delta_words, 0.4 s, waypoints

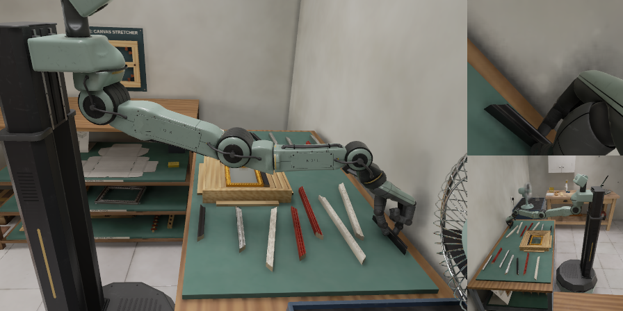R 491 577 808, 5 97 -25, 100 -4 8, 3, tips 19 40 148, 22 71 150, 8 52 80, -13 49 71. Base. Camera 614, 1 40 92, 100 -4 0

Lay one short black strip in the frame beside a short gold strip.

R up 13 close 3t502516495i503483494m500501496r500501497
